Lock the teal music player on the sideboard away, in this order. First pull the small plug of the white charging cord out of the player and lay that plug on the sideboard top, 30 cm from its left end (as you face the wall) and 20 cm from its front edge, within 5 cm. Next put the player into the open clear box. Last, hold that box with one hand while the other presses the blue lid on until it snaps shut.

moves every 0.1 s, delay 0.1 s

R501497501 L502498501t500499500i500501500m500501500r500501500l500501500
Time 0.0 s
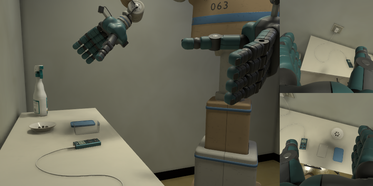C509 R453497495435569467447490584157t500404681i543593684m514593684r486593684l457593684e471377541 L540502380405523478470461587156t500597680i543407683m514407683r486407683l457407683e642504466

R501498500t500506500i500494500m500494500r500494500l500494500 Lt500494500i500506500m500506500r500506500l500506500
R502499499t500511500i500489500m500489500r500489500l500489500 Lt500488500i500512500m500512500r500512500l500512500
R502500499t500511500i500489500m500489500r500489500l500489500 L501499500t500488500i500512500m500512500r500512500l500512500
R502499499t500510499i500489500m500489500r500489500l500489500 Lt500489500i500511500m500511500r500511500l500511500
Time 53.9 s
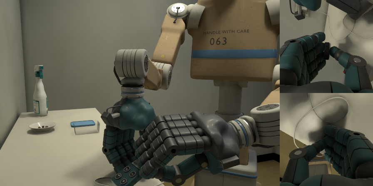C509 R495571403500600500417500556000t500487679i543506683m514506683r486506683l457506683e519517482 L507554365404528492524593528008t500521680i543487684m514487684r486487684l457487684e619517437

R474500509500506501500
R474500509500506501500
R474500508500506500500
R474500508500507500500
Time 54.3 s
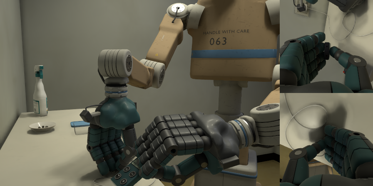C509 R484571406500600500422500563000t500487679i543506683m514506683r486506683l457506683e512515484 L507554365404528492525593528008t500521680i543487684m514487684r486487684l457487684e619517437

R474500508500507501500
R475500509500506501500
R474500509500506500500
R474499508500507500500
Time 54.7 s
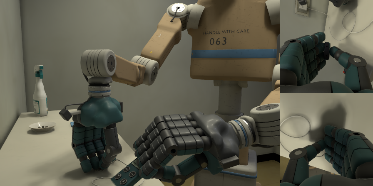C509 R473571408500600500428500570000t500487679i543506683m514506683r486506683l457506683e505512485 L507554365404528492525593528008t500521680i543487684m514487684r486487684l457487684e619517437

R474499508500507501500
R475499508500506501500
R476499508500506500500
R476499508500507500500
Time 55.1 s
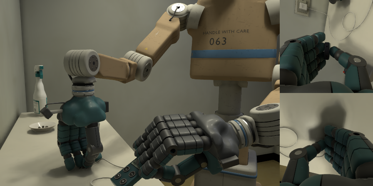C509 R461571411500600500435500576000t500487679i543506683m514506683r486506683l457506683e499508486 L506554365404528492525593528008t500521680i543487684m514487684r486487684l457487684e619517437

R478499508500506501500
R481499507500505501500
R487499506
R493499505500502500500
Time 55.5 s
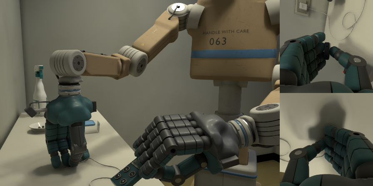C509 R451571413500600500441500581000t500487679i543506683m514506683r486506683l457506683e494503486 L506554365404528492525593528008t500521680i543487684m514487684r486487684l457487684e619517437

R498499503
hold
R501499502
hold
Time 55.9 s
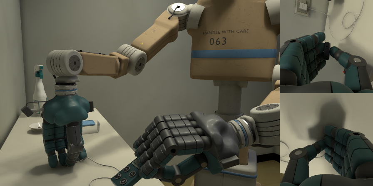C509 R450571414500600500442500582000t500487679i543506683m514506683r486506683l457506683e493502486 L507554365404528492525593528008t500521680i543487684m514487684r486487684l457487684e619517437

hold
Rt500499500i500503500m500503500r500503500l500503500
Rt500495500i500508500m500508500r500508500l500508500
Rt500492501i500511500m500511500r500511500l500511500
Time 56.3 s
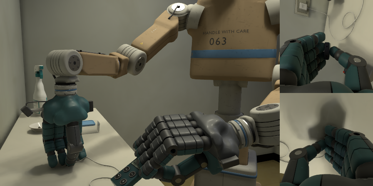C509 R450571414500600500442500582000t500487679i543507683m514507683r486507683l457507683e493502486 L506554365404528492525593528008t500521680i543487684m514487684r486487684l457487684e619517437

Ri500510501m500510501
Rt500493502i500509501m500509501r500507501l500507501
Rt500493502i500506501m500506501r500505501l500505501
Ri500505501m500505501r500504501
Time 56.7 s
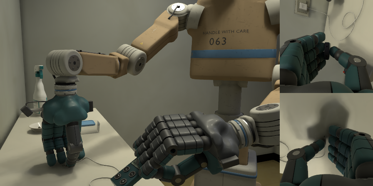C509 R450571414500600500442500582010t500481680i543517683m514517683r486517683l457517683e493502486 L506554365404528492525593528008t500521680i543487684m514487684r486487684l457487684e619517437

Rt500492501i500506500m500506500r500505500l500504500
R503498502t500485501i500512500m500512500r500511500l500510500
R503495502t500478500i500516499m500518499r500517499l500516499
R504489500t500472499i500515500m500516500r500516500l500516500 L502496504499501501500
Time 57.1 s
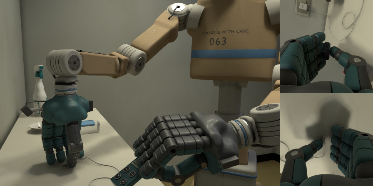C509 R450571414500600500442500582021t500476680i543523684m514523684r486523684l457523684e492502486 L506554365404528492525593528008t500521680i543487684m514487684r486487684l457487684e619517437

R504482499499501500500i500514500m500514500r500514500l500514500 L501496505497502501500
R508477496497503498500t500490499 L499496508494503501500
R511475492495504496500t500498500 L497495510492504501500
R515473487493504495500 L496495512491505501500
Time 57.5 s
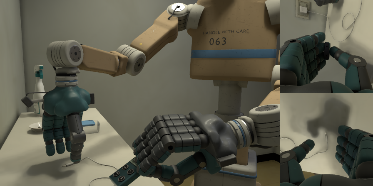C509 R452564412502600497445504583063t500453680i543541683m514541683r486541683l457541683e492502487 L505553367404526493524595521008t500521680i543487684m514487684r486487684l457487684e619517437

R519472484491505494500 L496495512490505501500
R521473483491506493500 L496495512489506502500
R520474483490506493500 L495495513489506502500
R520476481490506493500 L495495513489506502500
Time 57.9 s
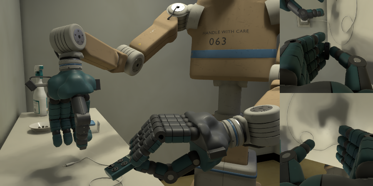C509 R459553404510598484453519586062t500454680i543542683m514542683r486542683l457542683e490502488 L503553372403524497524597504008t500521680i543487684m514487684r486487684l457487684e617517438

R521479481490507492500 L495495514489506501500
R522481480489507492500 L495494513489506501500
R522483481489506492500 L495494513489506502500
R521485483490506493500 L496495513489506502500
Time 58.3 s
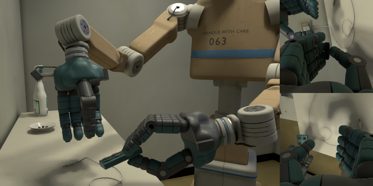C509 R468545395518593467465537586062t500454680i543542683m514542683r486542683l457542683e490503490 L499552377402522502521597486008t500521680i543487684m514487684r486487684l457487684e616517438

R518487485492505494500 L496495513489507501500
R513490489494504496500 L496495513489507501500
R508493493496502497500 L495494513489506502500
R505496498 L496495512490505502500
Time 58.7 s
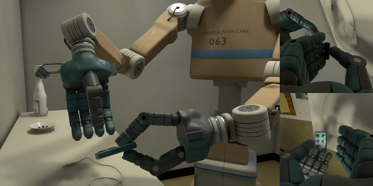C509 R474540389522587456474549583062t500454680i543542683m514542683r486542683l457542683e491506491 L496551381403521508517593467008t500521680i543487684m514487684r486487684l457487684e613515438

L497494511492504501500
R502498501499500500500 L499495508494503500500
L501496506496502500500
hold
